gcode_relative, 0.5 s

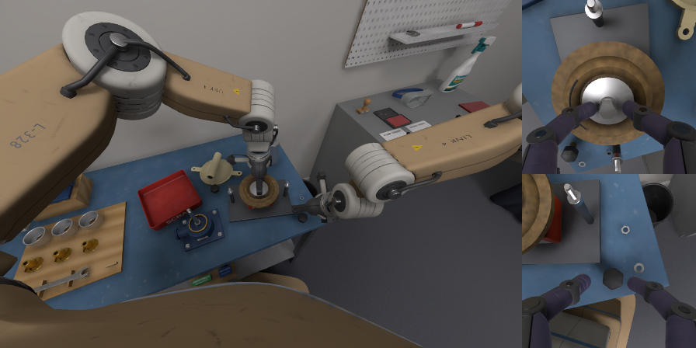R 354 -104 91, 34 19 -92, 20 -97 -12, 39, tips 0 -28 146, 0 28 146. L 418 55 107, 0 0 -100, 99 16 0, 26, tips 0 22 146, 0 -21 147. Base. Head 7 53. Camera 95 8 604, 59 7 -80, 12 -99 0

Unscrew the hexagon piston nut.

T1 G91 G1 X0.0 Y0.0 Z0.0 A0.0 B0.0 C0.0 S39.1
T2 G91 G1 X-0.2 Y0.2 Z0.1 A0.1 B0.1 C-57.6 S26.4
